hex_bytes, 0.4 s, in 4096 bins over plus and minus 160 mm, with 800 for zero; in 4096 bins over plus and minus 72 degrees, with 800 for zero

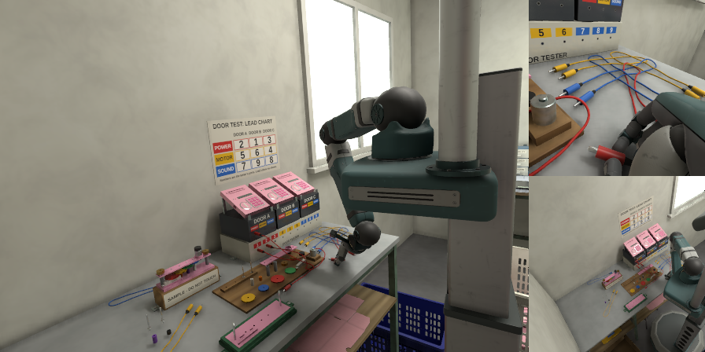R 212 525 978, -48 86 20, 37 -1 93, 1, tips 18 35 106, 19 56 108, 6 45 62. Camera 527, -2 18 98, 99 10 0

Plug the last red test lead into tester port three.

7C389084C7BE86C86AFFF800800800800800800800800800
